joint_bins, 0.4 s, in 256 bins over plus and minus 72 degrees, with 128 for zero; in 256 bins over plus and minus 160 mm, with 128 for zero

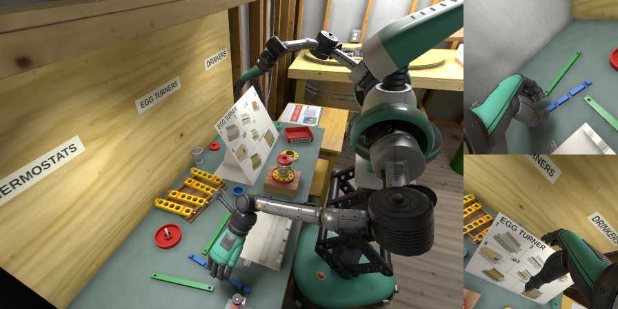R joints 121 22 -92 91 -100 84 -110, 525 8 348, 0 0 -100, 100 0 0, 96, tips 15 -12 123, 21 106 124, 4 106 125, -13 107 122, -28 104 102. L joints 42 97 -57 107 49 -68 105, 410 571 75, 11 -3 -99, -25 -97 0, 26, tips 15 -26 124, 21 -67 125, 4 -67 125, -12 -68 122, -28 -70 109. Torso joints 283. Base. Camera 192 877 754, 36 -72 -60, -91 -40 -7

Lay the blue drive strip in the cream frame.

128 128 128 128 128 128 128 255 128 128 128 128 128 128 128 128 128 128 128 128 128 128 128 126 121 127 123 124 122 136 69 128 128 128 128 128 128 128 128 128 128 128 128 128 128 128 128 128 128 128
